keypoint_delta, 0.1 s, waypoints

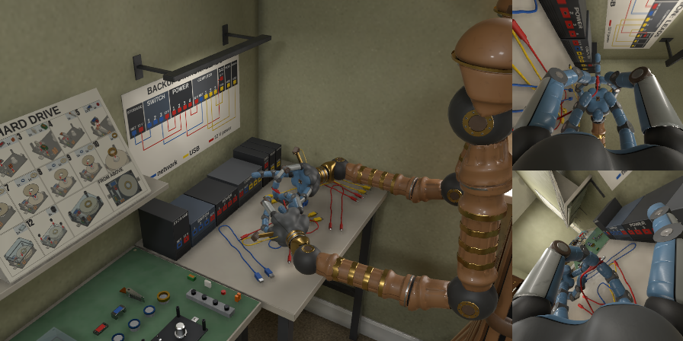R 55 877 1432, -86 0 -51, 0 100 0, 3, tips 0 -11 161, 116 0 177, 0 12 161, -115 0 177. L 59 877 1338, -28 0 96, -67 -71 -20, 43, tips 0 31 179, 31 0 179, 0 -31 179, -32 0 179. Base. Camera 1011, 0 49 87, 100 0 0

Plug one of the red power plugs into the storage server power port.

R499500501502505498502496498t500513489i500500500m501482486r499500500 L503500503502504500494496498t500495500i495500500m500505500r505500500 B500501500
